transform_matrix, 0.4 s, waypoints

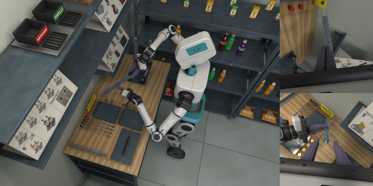R 495 100 363, 48 21 -85, 53 -84 8, 50. L 596 161 232, 83 -48 -30, 50 38 77, 3. Base. Camera 89 1102 1727, 18 -52 -83, -95 -31 -1
right matrix: 0.703 0.529 0.475 0.495 0.491 -0.845 0.213 0.100 0.514 0.084 -0.854 0.363; gripper: 0.050
left matrix: 0.258 0.502 0.825 0.596 0.789 0.384 -0.480 0.161 -0.558 0.775 -0.297 0.232; gripper: 0.003
base: 0.000 0.000 0.000

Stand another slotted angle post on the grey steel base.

right matrix: 0.706 0.529 0.471 0.524 0.483 -0.846 0.225 0.113 0.518 0.069 -0.853 0.306
left matrix: 0.263 0.495 0.828 0.595 0.786 0.389 -0.481 0.161 -0.560 0.777 -0.286 0.232; gripper: 0.000
